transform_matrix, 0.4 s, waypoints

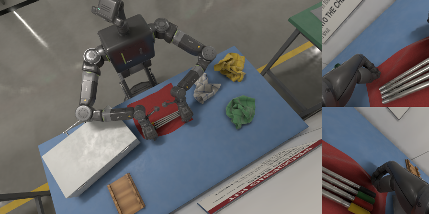R 525 -113 864, 2 0 -100, 100 1 2, 0, tips 18 48 121, 24 55 125, 6 48 122, -10 43 56, -22 42 51. L 522 109 865, 1 0 -100, -100 -1 -1, 0, tips 15 -44 125, 23 -49 125, 7 -48 126, -10 -40 64, -21 -39 58. Base. Camera 824 -136 2019, -36 12 -92, 46 89 -6
right matrix: -0.007 1.000 0.020 0.525 1.000 0.007 0.003 -0.113 0.003 0.020 -1.000 0.864; gripper: 0.000; thumb: 0.018 0.048 0.121; index: 0.024 0.055 0.125; middle: 0.006 0.048 0.122; ring: -0.010 0.043 0.056; little: -0.022 0.042 0.051
left matrix: 0.009 -1.000 0.013 0.522 -1.000 -0.009 -0.002 0.109 0.003 -0.013 -1.000 0.865; gripper: 0.000; thumb: 0.015 -0.044 0.125; index: 0.023 -0.049 0.125; middle: 0.007 -0.048 0.126; ring: -0.010 -0.040 0.064; little: -0.021 -0.039 0.058
base: 0.000 0.000 0.000

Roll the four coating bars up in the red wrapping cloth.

right matrix: -0.007 1.000 0.019 0.525 1.000 0.007 0.003 -0.113 0.003 0.019 -1.000 0.863; thumb: 0.018 0.065 0.113; index: 0.020 0.041 0.120; middle: 0.005 0.043 0.119
left matrix: 0.009 -1.000 0.013 0.522 -1.000 -0.009 -0.002 0.109 0.002 -0.013 -1.000 0.863; thumb: 0.018 -0.075 0.110; index: 0.018 -0.033 0.118; middle: 0.005 -0.033 0.117; ring: -0.010 -0.040 0.061; little: -0.020 -0.040 0.054
